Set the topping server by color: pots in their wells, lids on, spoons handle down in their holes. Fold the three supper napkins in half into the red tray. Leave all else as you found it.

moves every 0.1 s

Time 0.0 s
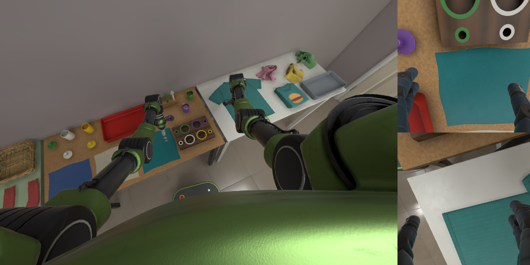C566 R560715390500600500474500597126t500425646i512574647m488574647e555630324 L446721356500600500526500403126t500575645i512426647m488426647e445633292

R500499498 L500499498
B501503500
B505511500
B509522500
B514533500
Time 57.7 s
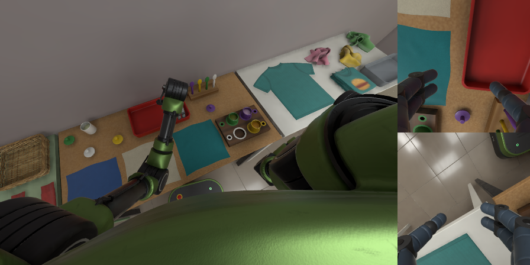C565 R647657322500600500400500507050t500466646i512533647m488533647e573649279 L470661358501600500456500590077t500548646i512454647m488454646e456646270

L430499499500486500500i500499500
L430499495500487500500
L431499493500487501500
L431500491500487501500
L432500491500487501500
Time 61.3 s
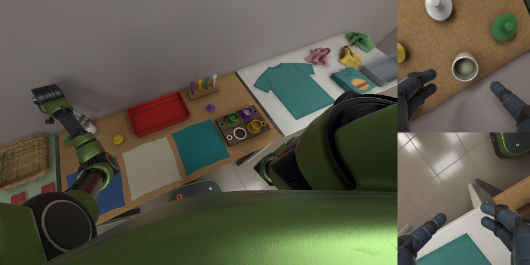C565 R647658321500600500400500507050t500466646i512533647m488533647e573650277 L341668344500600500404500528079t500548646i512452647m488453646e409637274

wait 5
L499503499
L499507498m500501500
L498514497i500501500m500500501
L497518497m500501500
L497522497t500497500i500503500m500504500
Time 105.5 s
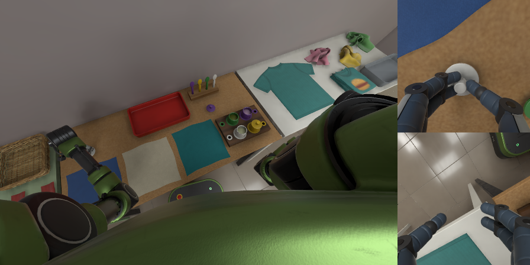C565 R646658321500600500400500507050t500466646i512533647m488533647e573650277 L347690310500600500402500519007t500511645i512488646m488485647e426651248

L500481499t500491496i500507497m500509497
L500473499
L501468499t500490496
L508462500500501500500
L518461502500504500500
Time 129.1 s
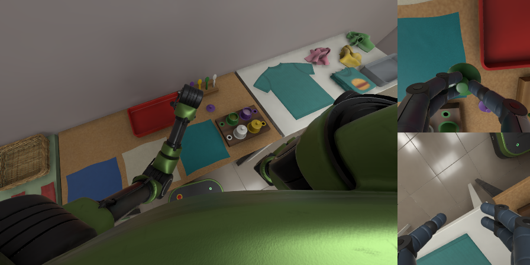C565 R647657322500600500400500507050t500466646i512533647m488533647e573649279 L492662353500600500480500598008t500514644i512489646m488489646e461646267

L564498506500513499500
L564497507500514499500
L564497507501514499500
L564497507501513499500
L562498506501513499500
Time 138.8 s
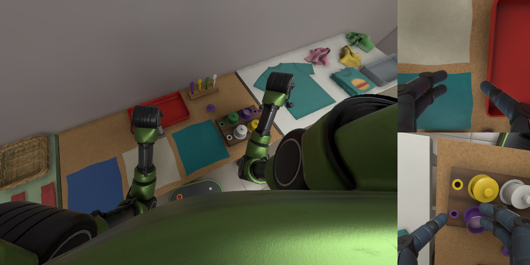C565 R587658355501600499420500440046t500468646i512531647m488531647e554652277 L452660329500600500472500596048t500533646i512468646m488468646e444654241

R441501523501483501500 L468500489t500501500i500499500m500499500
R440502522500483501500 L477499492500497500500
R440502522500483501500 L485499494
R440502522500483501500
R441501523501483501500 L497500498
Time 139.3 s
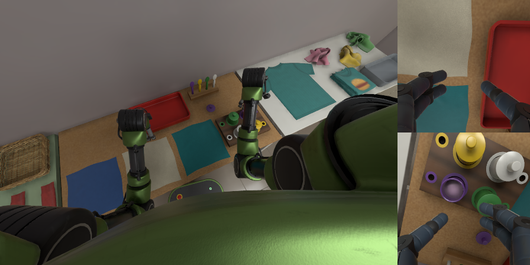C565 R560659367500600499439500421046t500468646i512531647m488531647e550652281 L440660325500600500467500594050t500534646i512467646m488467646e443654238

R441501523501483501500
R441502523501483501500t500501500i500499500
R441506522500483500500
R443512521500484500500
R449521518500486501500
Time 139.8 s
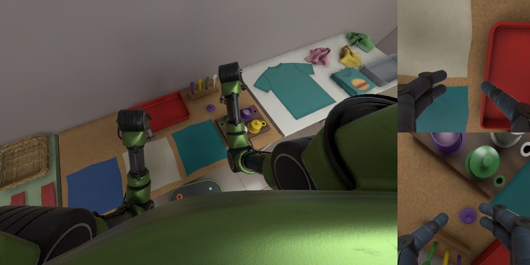C565 R537661376501600499459500409045t500469646i512530647m488531647e543649288 L440660325500600500466500594050t500534646i512467646m488467646e443654237

R458530514501489501500
R469535510501493501500 L500499499
R478536506501496501500
R486532504
R490527502
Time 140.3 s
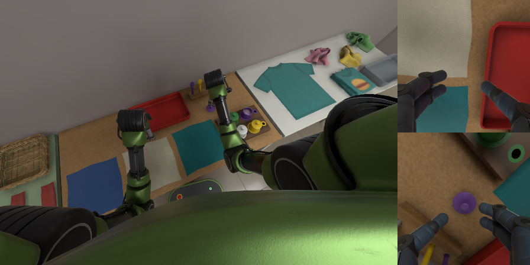C565 R521675382500600500471500404044t500469646i512530647m488531647e541649288 L440660325500600500466500594050t500534646i512467646m488467646e443654237

R493519501500499500500
R496512500
R498506500
hold
hold
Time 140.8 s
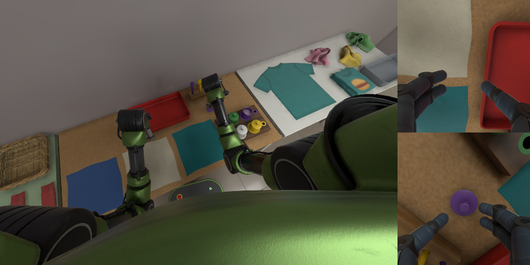C565 R519681382500600499472499404044t500469646i512530647m488531647e541649287 L440660325500600500466500594050t500534646i512467646m488467646e443654237

hold
hold
hold
R501499499
L501500499
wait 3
R500503500t500501500i500499500m500499500
R500507500501499500500t500503500i500497500m500497500
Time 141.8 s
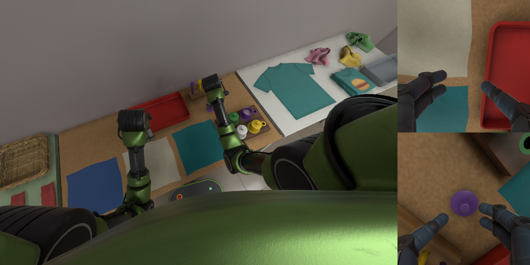C565 R519681382500600500472500404044t500469646i512530647m488531647e541649287 L440661325500600500466500594050t500534646i512467646m488467646e443654237

R500511500t500504499i500497499m500497499
R500514500t500503500i500497500m500497500
R500516500t500503499
R500517500t500501500m500498500
R500515500t500503500i500498500m500498500
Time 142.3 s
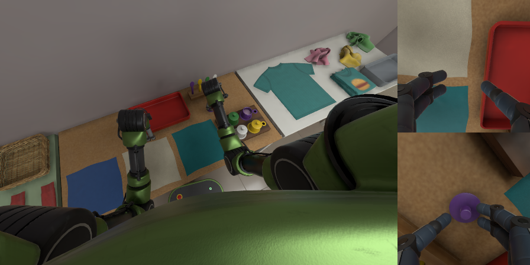C565 R519688383500600500473500404036t500473645i512526647m488527647e541650286 L440661325500600500466500594050t500534646i512467646m488467646e443654237

R500511500t500500501i500499500m500499500
R500507499
R500503499t500499500
hold
Rt500505500i500496500m500496500
Ri500495500m500495500
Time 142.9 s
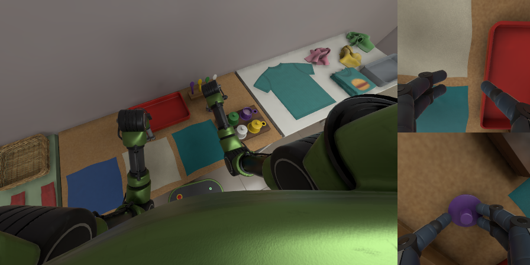C565 R519691383500600500473500404034t500474646i512525647m488526647e541650285 L440661325500600500466500594050t500534646i512467646m488467646e443654237

Rt500505500i500495500m500495500
Rt500506500i500495500m500495500
Rt500506500i500495500m500495500
Rt500505500i500495500m500495500
Rt500506500i500495500m500495500
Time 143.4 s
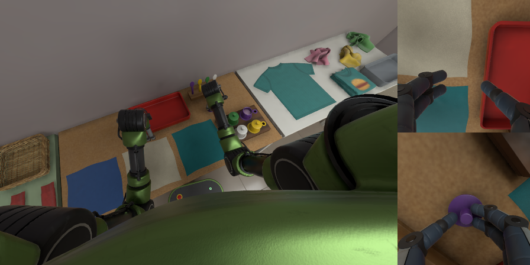C565 R519691383500600500473500404019t500482646i512518647m488519647e541650285 L440661325500600500466500594050t500534646i512467646m488467646e443654237

Rt500506500i500495500m500495500
Rt500506500i500495500m500495500
Rt500501500i500499500m500495500
Ri500500499m500495500
Rt500504499i500497499m500499500
Rt500508497i500494498m500497498
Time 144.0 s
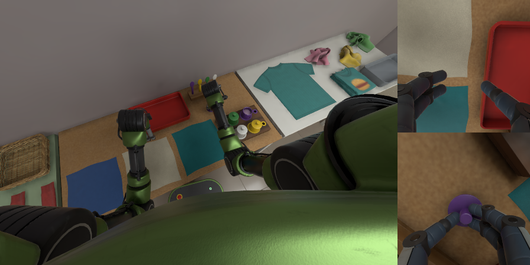C565 R519691383500600500473500404010t500487646i512515647m488512647e541650285 L440661325500600500466500594050t500534646i512467646m488467646e443654237

Rt500510496i500492498m500496498
hold
Rt500508497
hold
hold
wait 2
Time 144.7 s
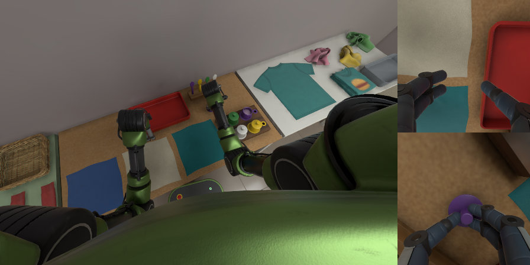C565 R519691383500600500473500404008t500489646i512515647m488512647e541650285 L440661325500600500466500594050t500534646i512467646m488467646e443654237

R500496499
R500492499
R500484499
R500477499
R501467500
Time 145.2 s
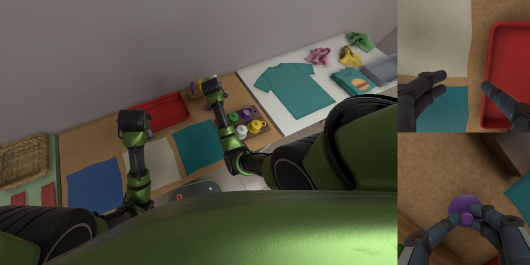C565 R519685383500600500473500404007t500489645i512515647m488512647e541650286 L440661325500600500466500594050t500534646i512467646m488467646e443654237

R501459499
R504454498500501501500
R509454496499502501500i500491497m500494498
R520460494499504500500t500509496i500490496m500493497
R530469491500506500500
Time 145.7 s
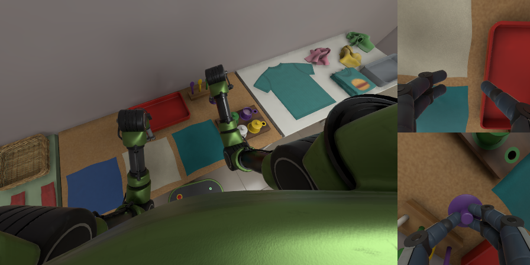C565 R523667382499600500470500405007t500489645i512515647m488512646e541649290 L440661325500600500466500594050t500534646i512467646m488467646e443654237

R539481488500507500500i500490496
R544490486500508500500
R547495486499509500500
R548497486499509500500
R547497486500509499500
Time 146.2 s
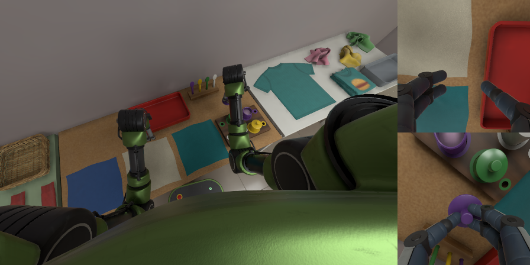C565 R542664376499600500458500409007t500489645i512514647m488512646e546650286 L440660325500600500466500594050t500534646i512467646m488467646e443654237

R547497486500508499500
R547498485500508499500
R547499485500509500500
R546501485500509500500
R543504486500508500500
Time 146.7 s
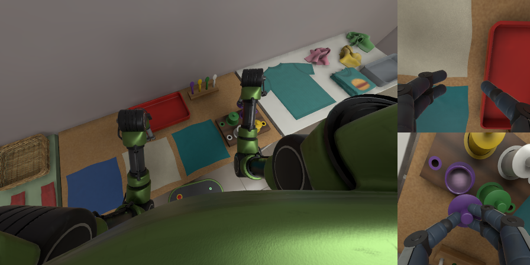C565 R562664371499600500447500415007t500489645i512514647m488512646e550651282 L440660325500600500466500594050t500534646i512467646m488467646e443654237

R535509488500505499500
R525513490500503499500
R515514493
R508511496
hold
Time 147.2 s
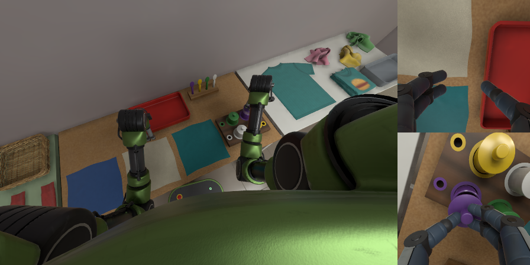C565 R571669368499600500444500417007t500489645i512514647m488512646e552652277 L440660325500600500466500594050t500534646i512467646m488467646e443654237

R501502498
hold
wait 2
R500499499
R500500498
R500501497
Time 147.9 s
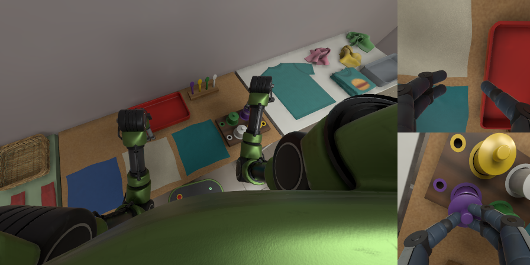C565 R571669367500600500444500417007t500489645i512514647m488512646e552653276 L440660325500600500466500594050t500534646i512467646m488467646e443654237

R500502497
R500503498
R500504499
R500506499
R500507499
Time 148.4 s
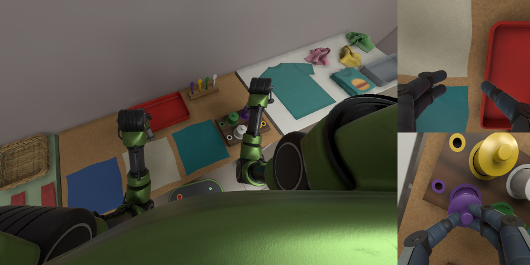C565 R571671367500600500444500417007t500489645i512514647m488512646e552653275 L440661325500600500466500594050t500534646i512467646m488467646e443654237

R500507499
R499506499
R499505499
R499504499t500507498m500494498
R500503499
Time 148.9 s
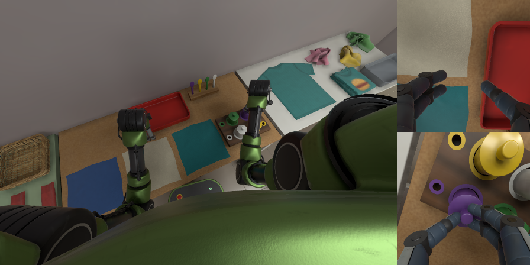C565 R571674367500600500444500417007t500489645i512514647m488511646e552653274 L440660325500600500466500594050t500534646i512467646m488467646e443654237

hold
R500501499t500508497i500491497m500495498
hold
Rt500510496m500494498
hold
hold
Rm500494497
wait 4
R500499499
Rt500507497i500493497m500496498
Rt500502499i500497499m500498499
R500499498t500499500i500501500m500501500
Rt500498500i500502500m500502500
Rt500497500i500503500m500503500
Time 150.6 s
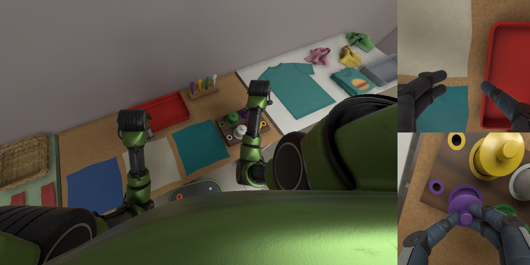C565 R571674367500600500444500417010t500487646i512516647m488513646e552653274 L440660325500600500466500594050t500534646i512467646m488467646e443654237

R500499499t500496500i500504500m500504500
Rt500486500i500512500m500514501
Rt500489500i500509500
Ri500505500m500508501
Rm500502500
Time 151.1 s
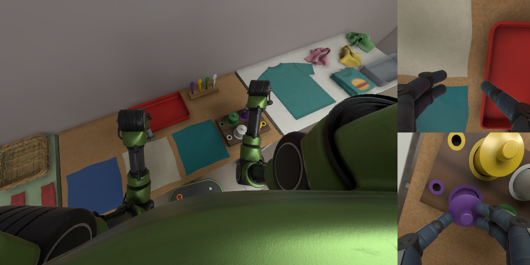C565 R571674367500600500444500417033t500475646i512525647m488525647e552653274 L440660325500600500466500594050t500534646i512467646m488467646e443654237

hold
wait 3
R500495499
R500490499t500499500i500501500m500501500
R500481499
R497474501
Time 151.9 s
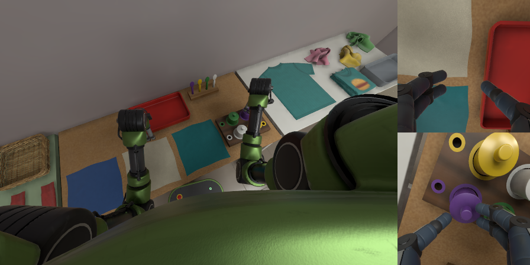C565 R571670367500600500444500417035t500473646i512526647m488526647e552653275 L440660325500600500466500594050t500534646i512467646m488467646e443654237

R487470507500498500500
R475469515500495500500t500499500i500501500m500501500
R464476522499492500500
R456484527499490500500
R452490530500489500500
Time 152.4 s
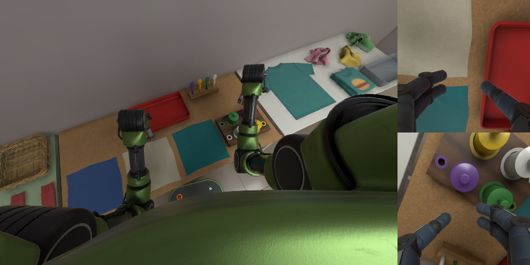C565 R561661374500600500450500413037t500472646i512526647m488527647e550650285 L440661325500600500466500594050t500534646i512467646m488467646e443654237

R450493531500489500500t500499500i500501500m500501500
R451493531501489500500
R451493530501490500500i500501500
R451493530501490501500
R450493530500489501500t500499500i500501500m500501500
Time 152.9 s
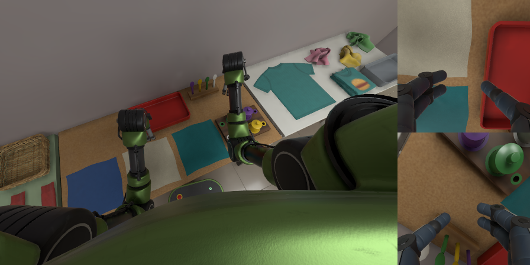C565 R540658387501600500465500406039t500472646i512527647m488527647e544646297 L440660325500600500466500594050t500534646i512467646m488467646e443654237

R451494530500489501500
R451493530500489500500i500501500
R451493530501489500500
R451493530501490501500
R452495530501490501500
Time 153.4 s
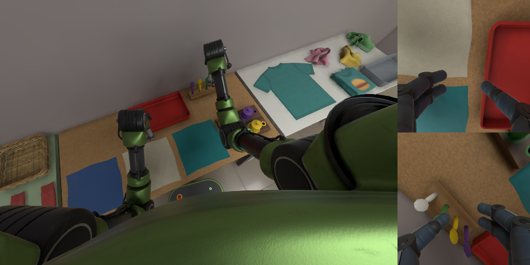C565 R519656401500600499480499402040t500471646i512528647m488528647e536638309 L440661325500600500466500594050t500534646i512467646m488467646e443654237

R454498529501491501500t500499500i500501500m500501500
R461503526501493500500
R469507521
R480508515
R487507509
